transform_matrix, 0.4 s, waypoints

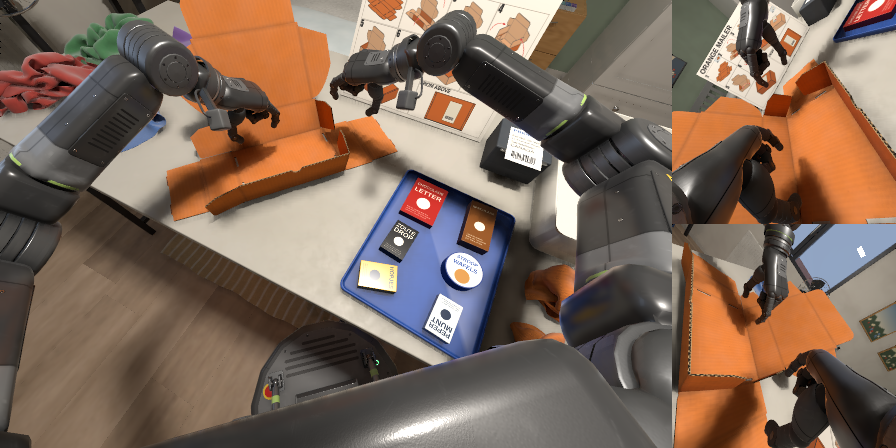R 623 -179 888, 33 5 -94, 52 82 23, 45, tips 15 6 121, 15 89 122, 6 44 74, -10 40 66, -21 39 60. L 607 45 858, 18 9 -98, -45 89 -1, 44, tips 15 -9 120, 16 -93 123, 6 -44 75, -10 -40 66, -21 -39 60. Base. Camera 146 -18 1244, 45 -14 -88, -22 -97 4
right matrix: -0.789 0.520 0.326 0.623 0.566 0.823 0.055 -0.179 -0.240 0.228 -0.944 0.888; gripper: 0.045; thumb: 0.015 0.006 0.121; index: 0.015 0.089 0.122; middle: 0.006 0.044 0.074; ring: -0.010 0.040 0.066; little: -0.021 0.039 0.060
left matrix: -0.875 -0.450 0.181 0.607 -0.442 0.893 0.085 0.045 -0.200 -0.006 -0.980 0.858; gripper: 0.044; thumb: 0.015 -0.009 0.120; index: 0.016 -0.093 0.123; middle: 0.006 -0.044 0.075; ring: -0.010 -0.040 0.066; little: -0.021 -0.039 0.060
base: 0.000 0.000 0.000

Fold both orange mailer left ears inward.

right matrix: -0.922 0.299 0.244 0.610 0.311 0.950 0.013 -0.113 -0.228 0.088 -0.970 0.892; index: 0.014 0.089 0.122; middle: 0.006 0.044 0.075; ring: -0.010 0.040 0.067; little: -0.022 0.039 0.060
left matrix: -0.777 -0.612 0.150 0.576 -0.613 0.789 0.042 0.070 -0.145 -0.059 -0.988 0.895; gripper: 0.045; thumb: 0.015 -0.006 0.121; index: 0.016 -0.089 0.122; little: -0.021 -0.040 0.060
